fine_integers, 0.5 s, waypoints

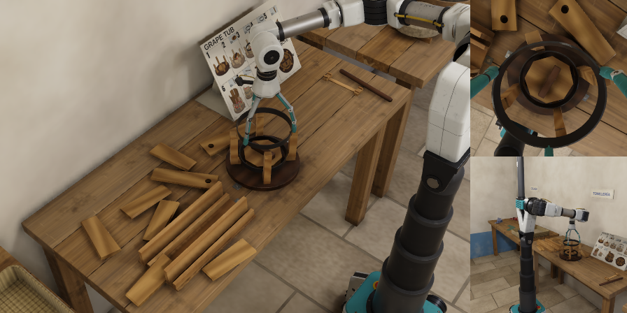R 560 49 172, 0 0 -100, 0 -100 0, 173, tips 0 -93 199, 80 48 198, -80 47 199. Base. Camera -275 1190 1459, 45 -54 -71, -77 -64 0
56025,4871,17194,31414,3,-35,17338,0,-9299,19914,8044,4765,19848,-8008,4688,19896,0,0,0

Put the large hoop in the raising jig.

56044,4885,15211,31480,-1,57,15847,0,-7280,20379,5174,3221,20447,-5220,3256,20499,-7,16,-3
